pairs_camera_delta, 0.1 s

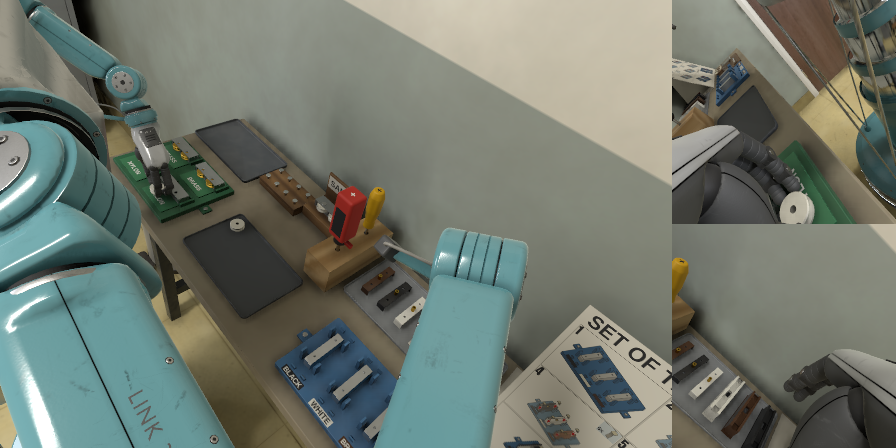R 150 124 542, -17 69 71, 73 -39 56, 96, tips 15 -12 123, 21 106 124, 4 106 125. L -408 -88 937, -17 68 71, -66 -61 43, 29, tips 16 -24 125, 24 -68 126, 6 -68 125. Base. Camera 706, 17 -69 -71

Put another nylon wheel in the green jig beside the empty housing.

L: position x=-5 y=+2 z=-4 rotation rx=-0.1 ry=-0.1 rz=+0.0 grip=+10 thumb thumb_x=+0 thumb_y=+6 thumb_z=+0 index index_x=+0 index_y=-7 index_z=+0 middle middle_x=+0 middle_y=-6 middle_z=+0 | base forward=+0 left=+0 turn_left=+0.0
